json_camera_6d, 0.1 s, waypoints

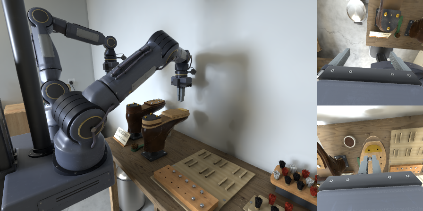R 121 -36 916, 0 96 26, 62 20 -75, 10. L -270 -131 979, 0 96 27, 63 20 -75, 110. Base. Camera 473, 0 -96 -27
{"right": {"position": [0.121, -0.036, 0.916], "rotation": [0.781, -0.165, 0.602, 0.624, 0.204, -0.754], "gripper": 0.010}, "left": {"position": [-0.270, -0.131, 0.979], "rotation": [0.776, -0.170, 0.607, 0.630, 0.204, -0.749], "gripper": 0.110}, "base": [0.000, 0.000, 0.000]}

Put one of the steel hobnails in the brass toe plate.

{"right": {"position": [0.124, -0.013, 0.929], "rotation": [0.779, -0.174, 0.602, 0.627, 0.203, -0.752], "gripper": 0.000}, "left": {"position": [-0.270, -0.132, 0.978], "rotation": [0.776, -0.170, 0.607, 0.630, 0.204, -0.749], "gripper": 0.110}, "base": [0.000, 0.000, 0.000]}
